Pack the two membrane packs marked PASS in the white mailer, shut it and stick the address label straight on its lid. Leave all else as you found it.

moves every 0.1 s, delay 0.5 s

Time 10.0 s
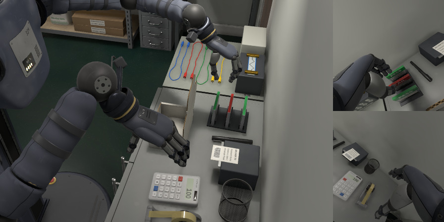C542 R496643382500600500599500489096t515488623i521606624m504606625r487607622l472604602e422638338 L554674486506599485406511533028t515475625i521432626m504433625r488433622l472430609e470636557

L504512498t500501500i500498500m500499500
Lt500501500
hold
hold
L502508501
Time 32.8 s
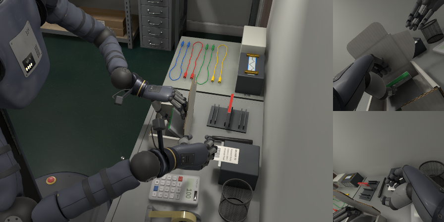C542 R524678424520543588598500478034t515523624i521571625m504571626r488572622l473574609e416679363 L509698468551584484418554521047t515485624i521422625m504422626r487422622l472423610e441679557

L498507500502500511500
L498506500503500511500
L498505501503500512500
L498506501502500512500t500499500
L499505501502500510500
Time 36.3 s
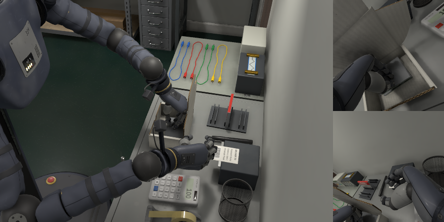C542 R525683428520542588598500478034t515523624i521571625m504571626r488572622l473574609e417681366 L507708468486599499403486522000t515462624i521448626m504450626r487449622l472446609e456672546

Lm499500500
Lt501498499i500501499m500499500
Lm500499500
L500503501
hold
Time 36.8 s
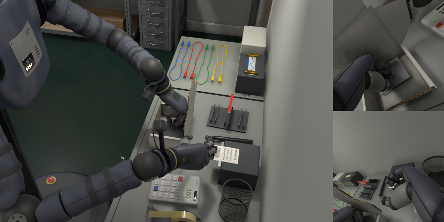C542 R525683428520542588598500478034t515523624i521571625m504571626r488572622l473574609e417681366 L507708468486599499403487522000t515458624i521450625m504451625r487450622l472447609e455672546

R500502506 L500504501t501495498
R501506515
R497508519 L499504501t501495498
R491507515 L499505501m500499501
R484504510 Lt501496499i501498501
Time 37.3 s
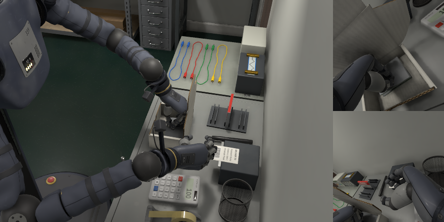C542 R525683428520542588598500478034t515523624i521571625m504571626r488572622l473574609e417681366 L507709468486599499403487522000t514461624i521452625m504451624r487450622l472447609e455672546

R480502507
R481502510t501499500
R483502515
R487502520t500496501 Li500498500
R492502522t501495501
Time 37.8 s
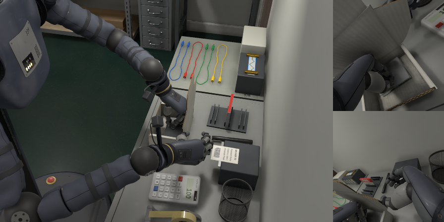C542 R522685435520542588598500478034t515523624i521571625m504571626r488572622l473574609e416684369 L507709468486599498403487522000t514462624i521453624m504452624r487450622l472447609e455672546

R497501524t501493501 Lt500496498
R502500525
R507499522t501494501
R510499518
R508499511 Lt501496499i501497501
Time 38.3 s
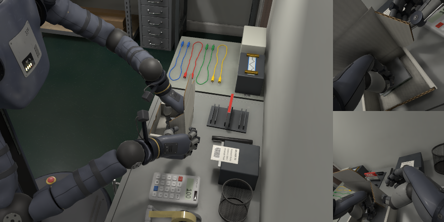C542 R513686443520542588598500478030t515526624i521571625m504571626r488572622l473574609e409688373 L507709468487599499403487522000t514462624i521453625m504452624r487450622l472447609e455672546

Rt501500500
Rt501502500 Li501496501
hold
Rt502503500
Rt502503500 Lt500496499
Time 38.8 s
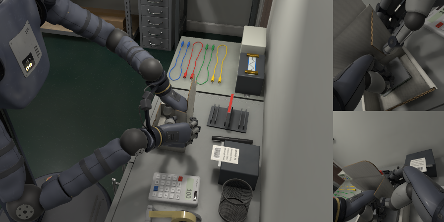C542 R515686452520542589598500478038t514518625i521571625m504571626r488572622l473574609e412690380 L507709468487599499403487522000t514462624i521453624m504452624r487450622l472447609e455672546

Rt502504499
R502501501
hold
Rt500502500
hold
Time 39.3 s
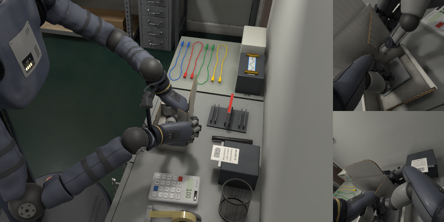C542 R516686453520542589598500478036t515520625i521571625m504571626r488572622l473574609e413691381 L507709468486599499403487522000t514462624i521453624m504452624r487450622l472447609e455672546

hold
R503500500t499500500i500496500m500494500r500495500l500495500
R504500499t499499500
R504501499i500496500m500494500r500495500l500495500
R504501499i500495500m500494500r500495500l500495500
Rt500501500m500494500r500495500l500495500
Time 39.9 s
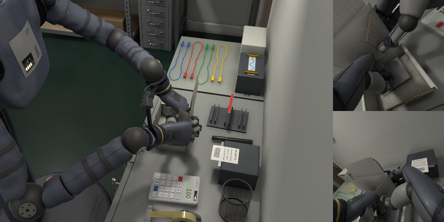C542 R516686453520542589598500478034t516522624i521571625m504571626r488572622l473574609e414691381 L507709468486599499403487522000t514462624i521453624m504452624r487450622l472447609e455672546

Ri500495500m500494500r500495500l500495500
Ri500495500m500499499r500495500l500495500
Ri500495500r500495500l500495500
Rt500504500i500499500m500498499r500494500l500494500
Rt501512498i500497499m500496499r500497499 Lt500497499
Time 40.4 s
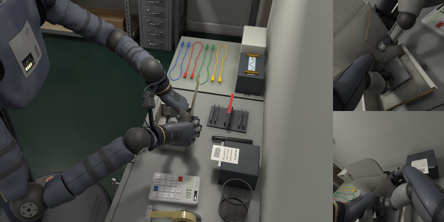C542 R517686452520542588598500478029t515520625i521564625m504562626r488564622l473566609e415690381 L507709468486599499403487522000t514462624i521453624m504452624r487450622l472447609e455672546

Rt502520496i500494498m500494499r500497499
Rt502523494i499491496m500494498r500496498
Rt501516496i499491497m500494498r501496498
Rt501511497i499490497m500492497r501495498l500497500
Ri500492498m501492498
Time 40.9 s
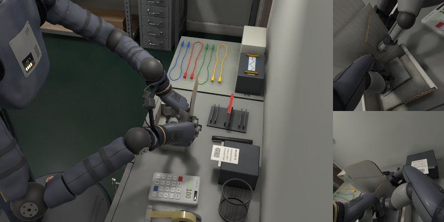C542 R518686452520542588598500478024t515521625i521561625m504560625r487558622l472558609e415690381 L507709468486599499403487522000t514462624i521453624m504452624r487450622l472447609e455672546

Rt500503500i500496499m501495499r500498500l500496500
Rt500505499i500496499m500495499
Rt500508498i500495499m500495498r500498499
Rt500504499i500497499m500496498
Rt500507498i500495498m500493497l500497500
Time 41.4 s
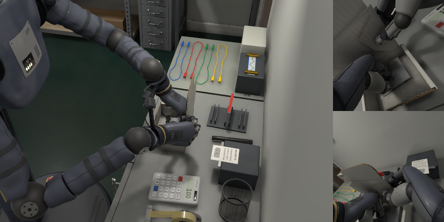C542 R518686453520542588598500478002t516536622i520553623m504554624r488554620l472556609e415690381 L507709468486599499403487522000t513462624i521453624m504452624r487450622l472447609e455672546

R499501499t500504499i500497499m500497499r500499500l500499500
R496500498t500501500i500501500m500501500r500500501l500501500
R493500493t500499500i500502500m500502500r500502500l500503500
R492500486t500497500i500503500m500503500r500503500l500505500
R492499479t500497500i500503500m500502499r500503499l500505500
R494498474t500492500i500509500m500511499r500509500l499511500
